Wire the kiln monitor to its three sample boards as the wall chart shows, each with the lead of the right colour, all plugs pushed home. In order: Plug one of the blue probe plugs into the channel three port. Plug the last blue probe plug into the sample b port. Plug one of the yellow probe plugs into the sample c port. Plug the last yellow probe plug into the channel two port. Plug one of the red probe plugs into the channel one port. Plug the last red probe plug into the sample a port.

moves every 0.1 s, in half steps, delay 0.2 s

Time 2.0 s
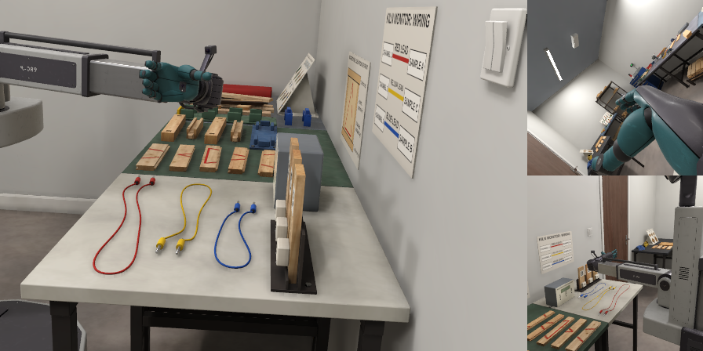C516 R461529524532482407406489469093t515490622i521603619m504605623r487605619l472601598e446543583

hold
hold
hold
hold
hold
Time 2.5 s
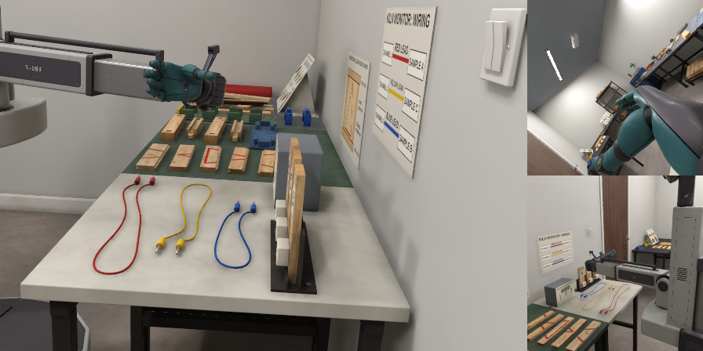C516 R462529526532483407406489469093t515490622i521603619m504605623r487605619l472601598e448543588

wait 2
Ri499500500m500496501r500499500
Ri497500500m500479500r500485503l500495503
Ri496500500m501449487r500456498l502473507
Ri496500500m502442471r503435474l506447497
Ri497500500m502458470r504445459l509441476
Rr503471466l507460470
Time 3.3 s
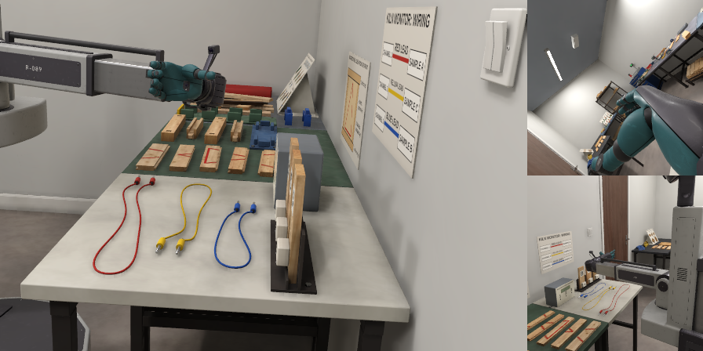C516 R462529527532483407406489469087t515490622i519603619m504581622r487587622l472593603e448543588

Rm501494492r502491480l504484477
Rm500496493r500498493l502496491
Rt500501500i500499500m500497494r500499495l502498493
R503506503500490506500t500505500i500496501
R506512505501480511500t500508500i500493502
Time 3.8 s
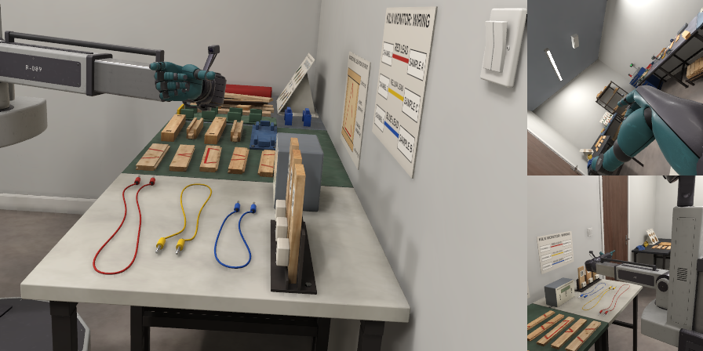C516 R462529527532483407406489469066t515490622i516603619m506538591r491532581l480534576e448543588

R508516506501472517500t500510500i499491503r500500499
R509518508502468520500t500510499i499490502
R511522509502466523500t500511494i500489495l501500500
R512522510502466523500t500511488i500489489
R512524510501466524500t500509487i501490484
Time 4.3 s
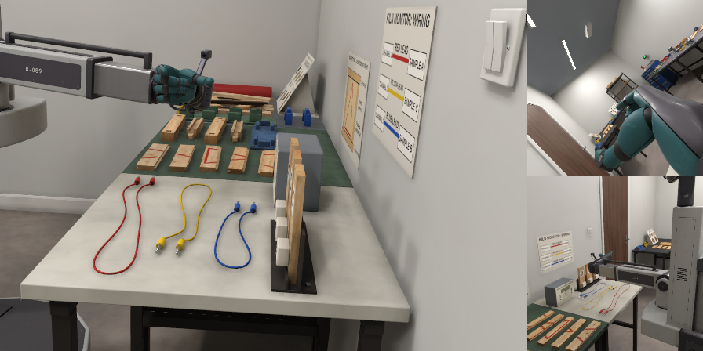C516 R464532528550488414414479453049t515501622i515593621m506536587r491531578l481532571e438546590

R512524510501466524500t501509490i501491488
R512526510501468524500t501510493i502490494
R512526510499468526500t502510495i502490498
R514528512499468526500t501510497i501490499
R515528513499468526500t500504499i500495500
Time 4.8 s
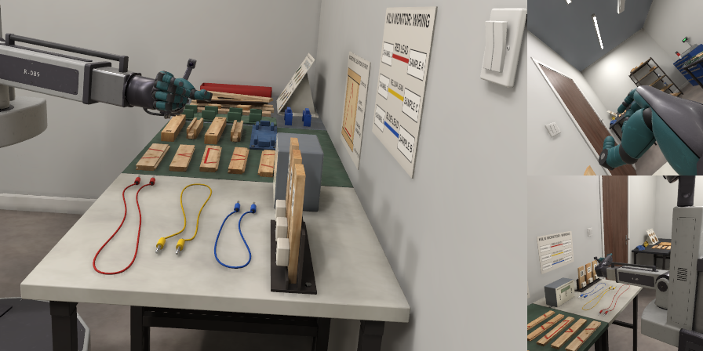C516 R468539532574501433437464431024t516518607i516576606m506536587r491531578l481532571e424549592

R515530513496470526500t500504500i500496500
R517530511495470527500
R518532513495470527500
R518534513495470527500t500501500
R518536516495470527500t500501499i500497499m500500499r500500499l501500499
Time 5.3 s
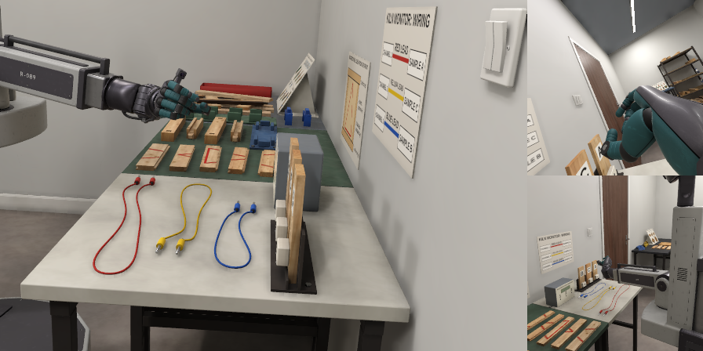C516 R472547536587519455468451419010t517527604i518567605m506536587r491531578l481532571e413551589

R518536516494472529500t500499500i500499500m500501500l501500500
R521538515495470527500t500501500
R524542518498468527500i500501500m500500501
R526546519503468524500
R527548520509466521500
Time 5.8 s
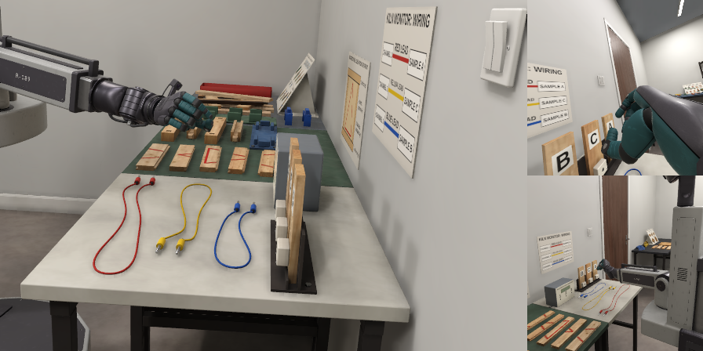C516 R477557541589539476503444417008t517528604i518565605m506537587r491532578l482532570e408552584

R529550522511466518500
R529550522513466519500
R527550520513466519500
R526548519510466519500
R524546518507466519500
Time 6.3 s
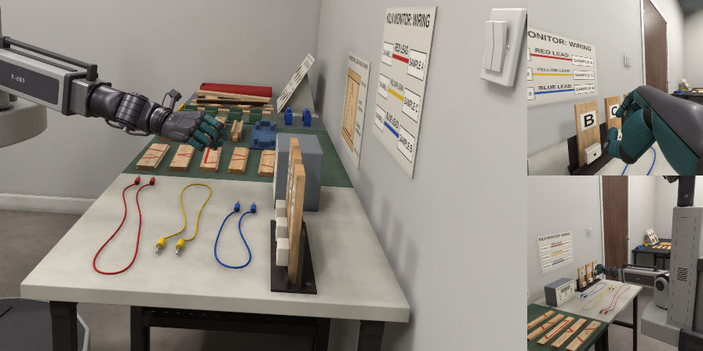C516 R484570549583555505537453420007t517529604i518566605m506536587r491532578l482532570e409554577

R524542515502464520500
R521538512499464520500
R521536512496464520500
R518534513494464519500
R516534509496466517500
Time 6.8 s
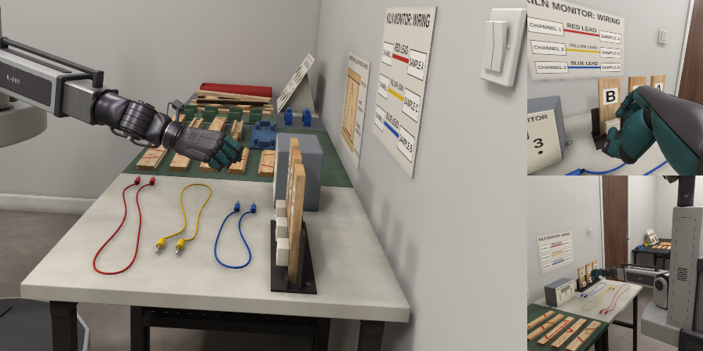C516 R489582554567568532567465434007t517529604i518566605m506536587r491532578l482532570e415556567

R515532507497466519500
R516532509497464519500
R513530509499462517500
R510530506501464517500
R510530503503464518500
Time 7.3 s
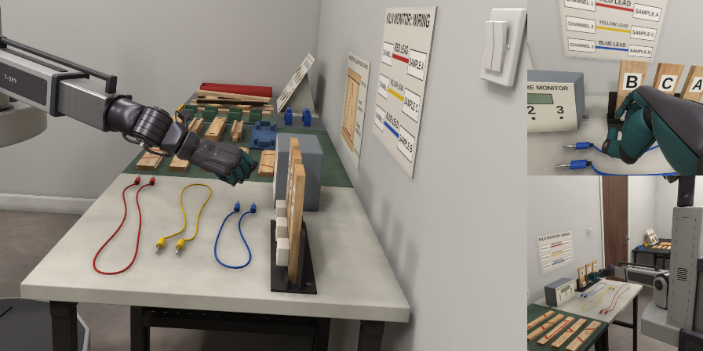C516 R493591558542578546589476460007t517529604i518566605m506536587r491532578l482532570e426557556

R509528502504464517500
R507528501504464517500
R504528501506464518500
R503526500507468516500
R503522497505472512500
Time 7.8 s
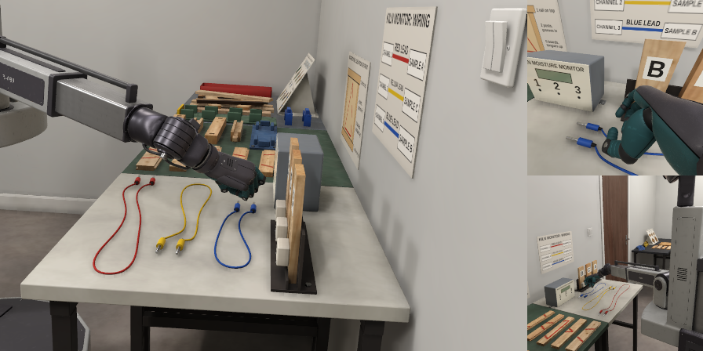C516 R494599560513581557599490491007t517529604i518566605m506536587r491532578l482532570e439559545

R501512498504482508500
hold
hold
hold
hold
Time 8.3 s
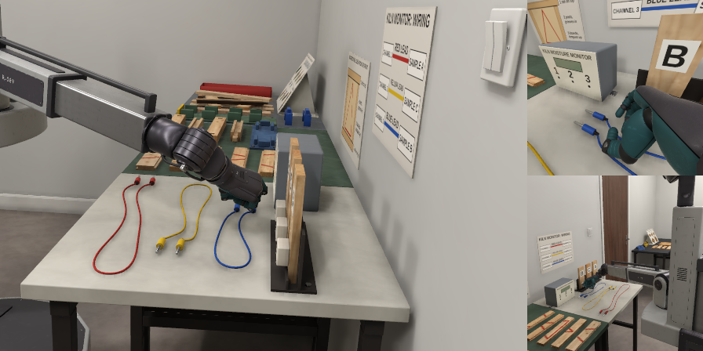C516 R493603560493579561599500511007t517529604i518566605m506536587r491532578l482532570e449562537

R503500500
R504500501
hold
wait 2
R496508515496504499500
R491514529490510499500
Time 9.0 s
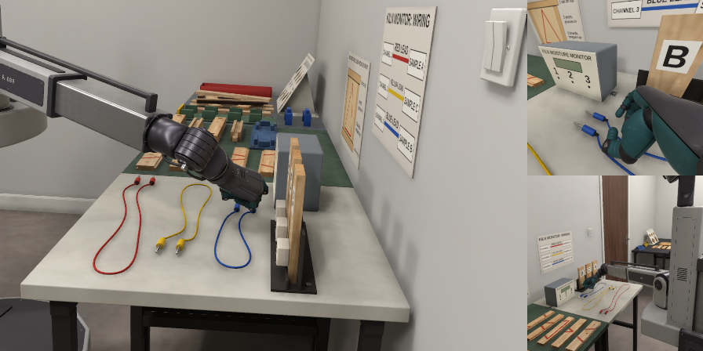C516 R494603560493579561599500511007t517529604i518566605m506536587r491532578l482532570e450562538

R485524545484514500500
R484532552482518500500
R488538548483516499500
R491536532487510500500
R496532517493506499500
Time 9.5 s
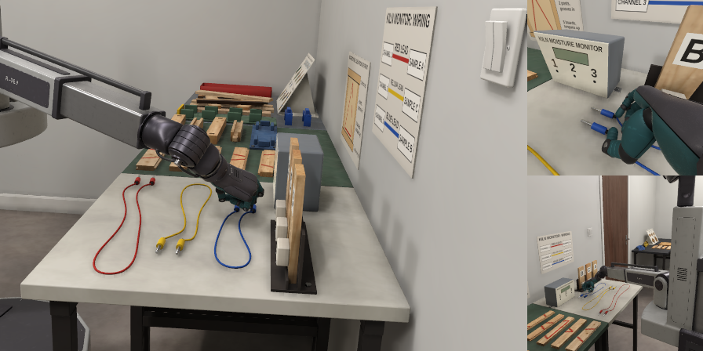C516 R491608568499584554600500502007t517529604i518566605m506536587r491532578l482532570e444563551

R499526507497502500500
R502514501
hold
R500500500r500499500
hold
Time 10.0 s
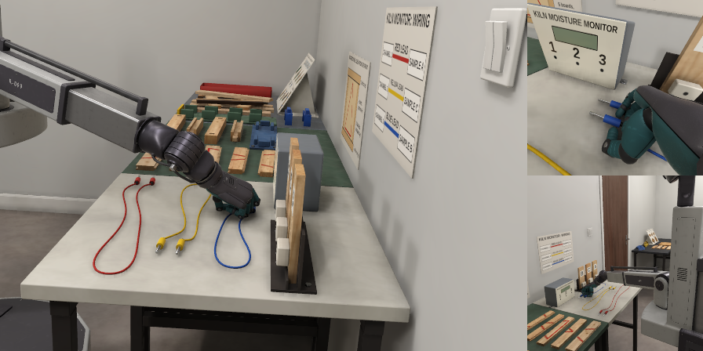C516 R490616573502587549600500497007t517529604i518566605m506536587r491532578l482532570e441568558

hold
R501502498
R501504498
R500506500r500501500
hold
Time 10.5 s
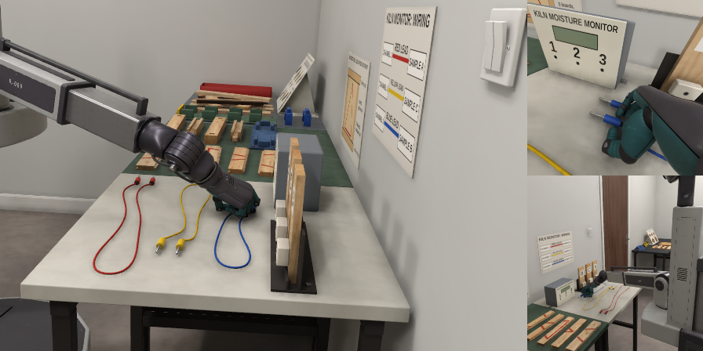C516 R490616573502587548600500497007t517529604i518566605m506536587r491531578l482532570e441568558

hold
Rt500501500
R503508500t500504500i500496500
Rt500505500
R500506500i500496500
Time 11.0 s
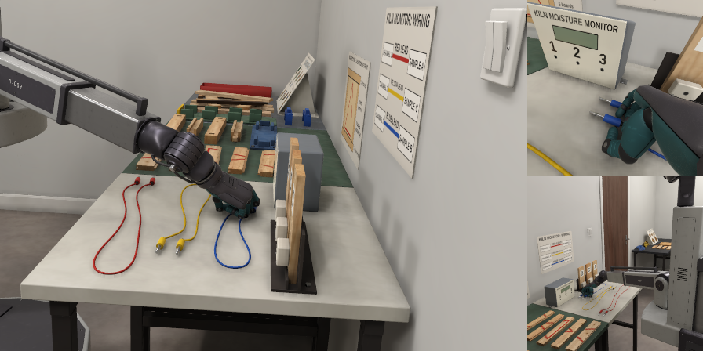C516 R490616573502588548600500497006t517529604i518565605m506536587r491532578l482532570e440568558

R500506500i501496500
Rt500502500i501496499
Ri500501500
Rt500501499i500497498m500500499r500499499l501500500
Rt500505498i501493497m500499496r500499496l501499497
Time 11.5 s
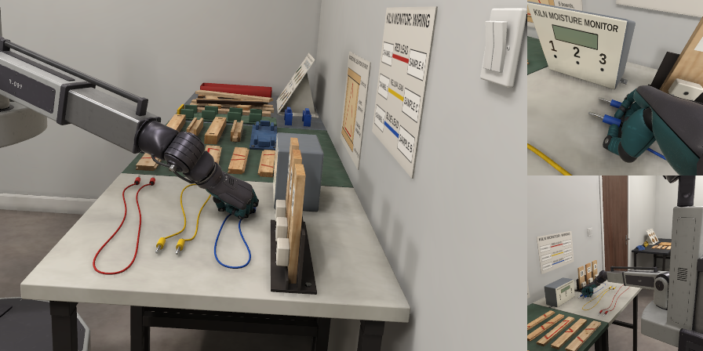C516 R490616573502588548600500497000t518534604i519560604m506536587r491532579l482532571e441568558

Rt500507497i501491496m500498496l502499496
R500506500t500507497i502492496m500498496r500499496
Rt500508497i502492496m500498496r500499496l502500496
Rm500498496r500499496l501499496
Rm500499496r500499496l501499496
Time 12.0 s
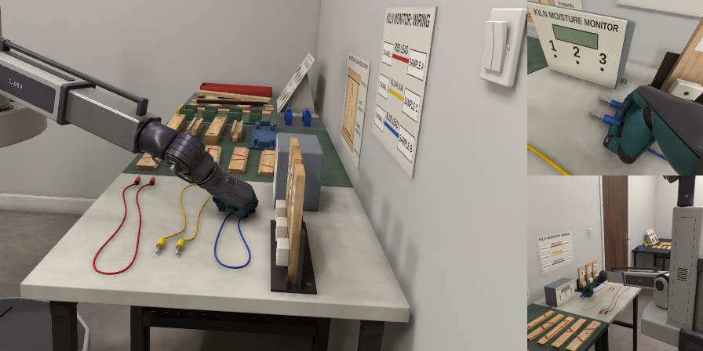C516 R490616573502588548600500497000t518535603i519559604m506535583r491531576l483531567e441568558

Ri501491495m500499496r500499496l501499496
Rm500499496r500499496l501500497
Rm501499496r500499496l501500497
Rt500508496m501499496r500499496
R503494500
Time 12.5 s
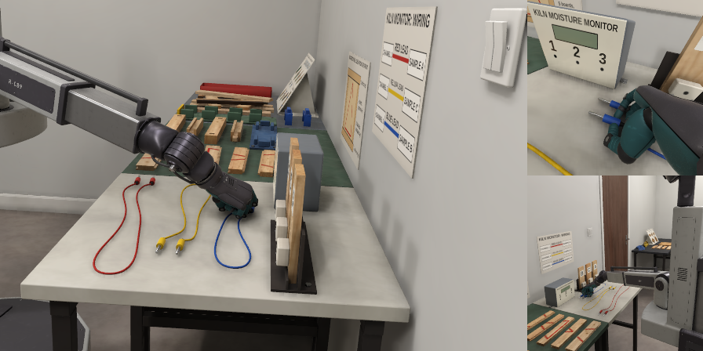C516 R490616573502588548600500497000t519536604i520559604m506533577r492529570l484530561e441568558

R502484501500502500500m500500497r500500496l500501499
R502476501500510500500t500507497i500492496m500500497r500500496
R499476502500520500500t500504497i500494497l500501499
R499478502500530500500t500503498i500495498m500501499l500500501
R499480502500536500500m500501501r500501498l500500502
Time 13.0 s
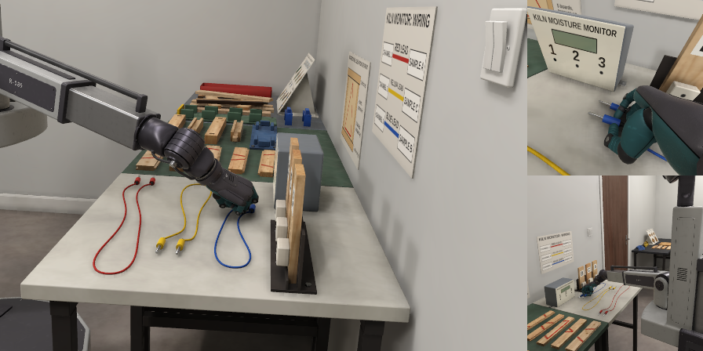C516 R490613573503588548600500494000t518536604i520559604m507532572r492529566l483531557e440566559

R499478504500538500500t500504498i501494497m500501502r500501499
R499478504500538500500t500505497i501493496m500500501r500501498
R499478507497538500500m500500499l501500500
R498480509497538500500t500506496i501492495
R497482513499538502500t501507496i502491495r500500498
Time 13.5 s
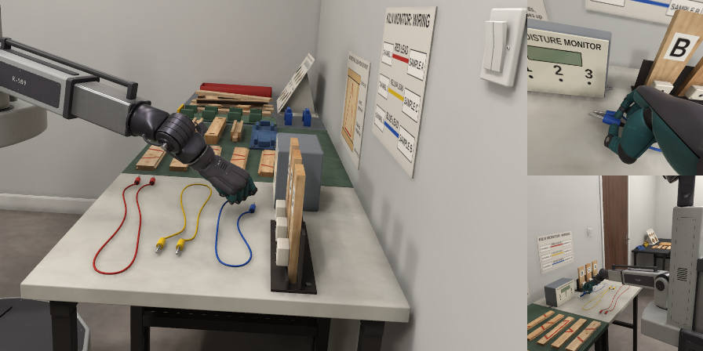C516 R490607574517587545593501464000t518536604i519559605m507533572r492529565l483531558e433560569

R497484516499538502500t501508495m500500499
R499488520500538500500i502491495
R498490521500538500500
R498494521499538502500
R498498524499538502500
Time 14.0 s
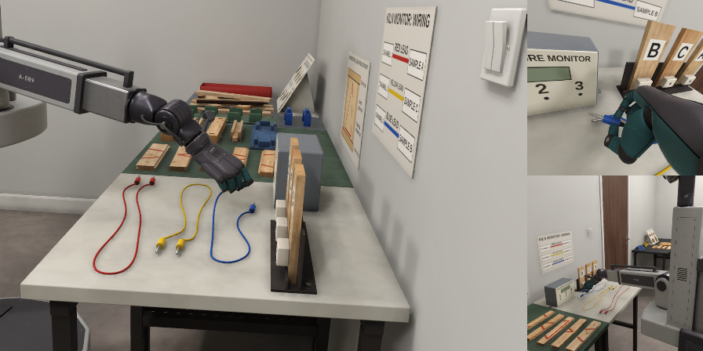C516 R490603577531588536575501434000t518536604i520559604m507533570r492529564l483531557e429556583

R498500524499538502500
R498502524499538502500
R499504523500538500500
R499506523500538500500
R502506523499538502500
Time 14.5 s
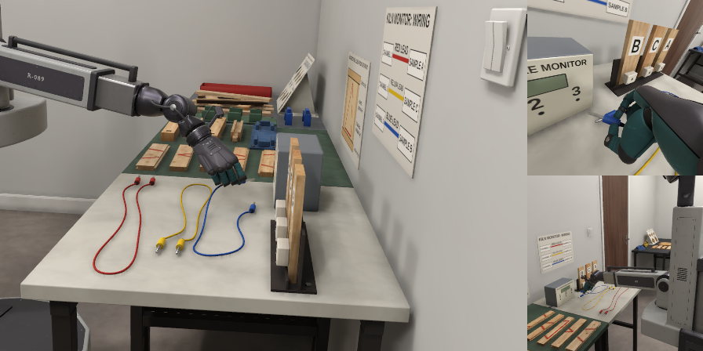C516 R490602583540589523549500413000t518536604i520559604m507533570r492529564l483531557e429555599

R503506524500540503500
R509508521500540503500
R513508516500538500500
R513510509500532500500
R515510504500524500500
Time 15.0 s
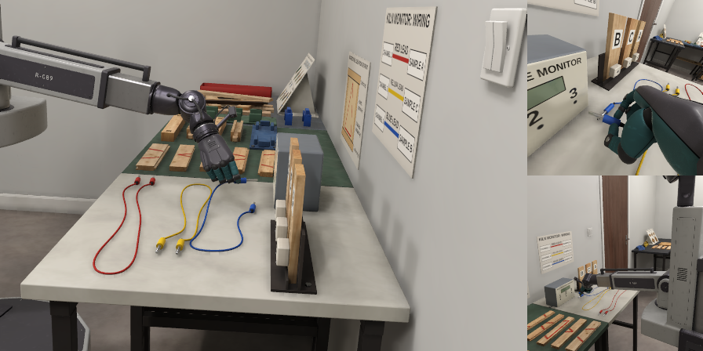C516 R490603588545589508516500401000t518536604i520559604m507533570r492529564l483531557e435556614

R512508502500512503500t500505497i500493496m500500499
Rt500503498i500495498m499500500
Rm500500502l501500502
R500500497500500500500m500500503r499500500
Ri501495497l501500503
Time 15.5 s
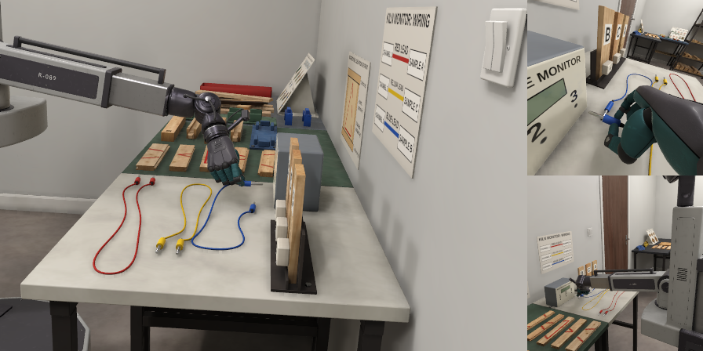C516 R493605589545589499499500400000t518536604i519559604m507533570r492529564l483531557e443558619

hold
hold
hold
R500500497
hold
hold
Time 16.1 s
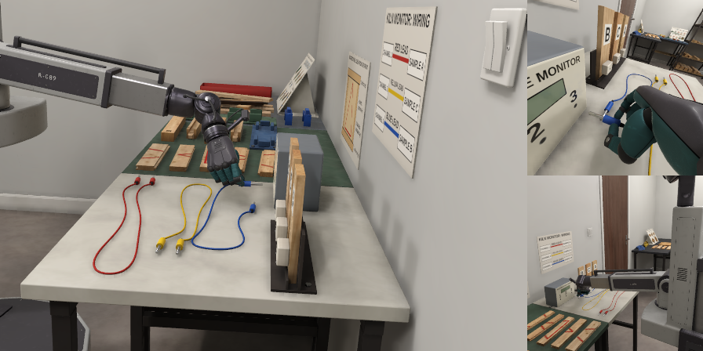C516 R493605589546589499499500400000t518535604i519559605m507533573r492529566l483530559e443558619

hold
R513500498500502497500
R523500498501504496500
R528500498
R528500498500502497500
R523500498
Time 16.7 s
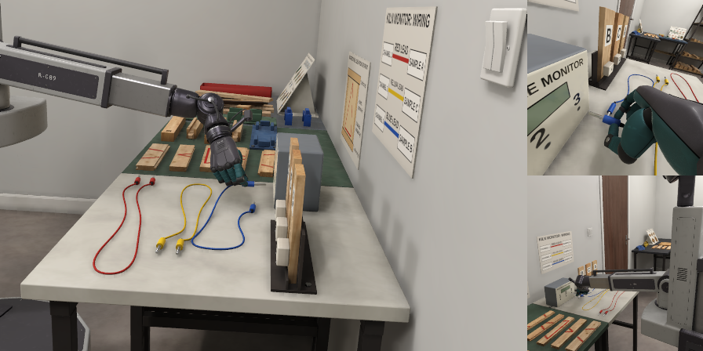C516 R496605589547588499497500400000t518536604i519559605m507533573r492529566l483530559e445558619

R517500499
R514500499
R511500499
R507500498
hold
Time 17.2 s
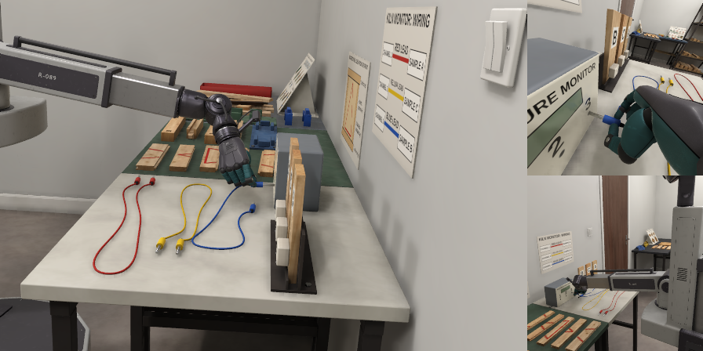C516 R501605589548588498496500400000t518536604i519559605m507533573r492529566l483530559e450559619

R501500498
hold
Rt501504497i501494496m500500502r500501500
R506500500t501508496i502491495m500500501r500500499
R511500499t501510495i502490494m500500499r500500498l501500500
R513500498i502490494m500500498r500500497
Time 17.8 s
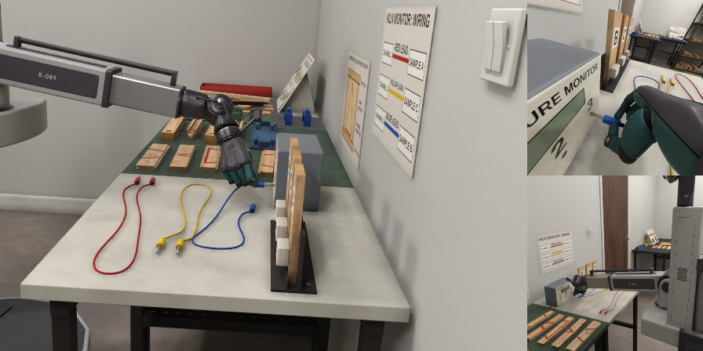C516 R501605589548588498496500400000t518536604i519559604m507532573r492530567l483531559e451559619

R510500498t501510494m500500497r500500497l500500499
R508500499
R508500499t502512492i501489493
R508500499t502514491i501487492r499500498l501501500
R510500498t502516490i501486491
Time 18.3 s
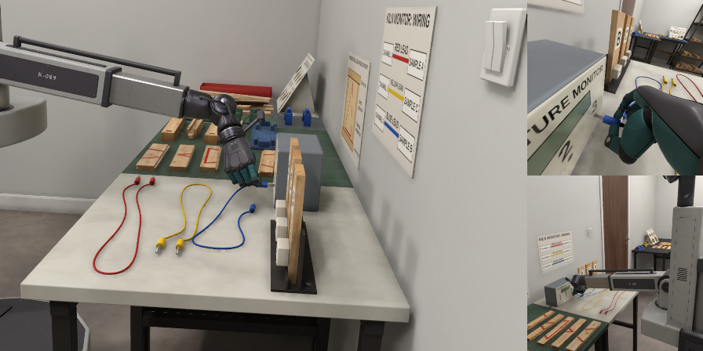C516 R504605589548588498496500400000t517536604i520558603m507533571r492529565l483530557e453559619

R511500499t503518488i501484490
R511500499t504520485i502483488m500500499
R511500499t504521484
R514502499t505521484
R517502499
